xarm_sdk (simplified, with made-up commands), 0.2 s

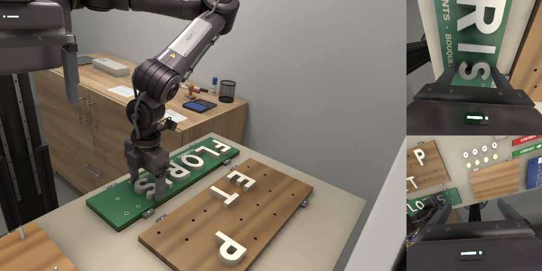R 434 -34 322, 0 0 -100, 0 -100 0, 110. L 334 207 14, 0 0 -100, 99 17 0, 84. Base. Camera 851 -98 479, -65 60 -46, 65 76 9
right.set_servo_cartesian([433.8, -33.9, 322.3, 179.8, 0.1, 0.0])
right.set_gripper_position(850)
left.set_servo_cartesian([333.7, 206.7, 13.8, 180.0, -0.1, 99.7])
left.set_gripper_position(646)
base.move(0.0, 0.0, 0.0)

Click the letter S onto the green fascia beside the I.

right.set_servo_cartesian([433.9, -33.9, 322.2, 179.9, 0.1, 0.0])
left.set_servo_cartesian([335.4, 208.5, 33.9, 179.9, -0.1, 99.7])
base.move(-0.1, -0.1, 0.0)
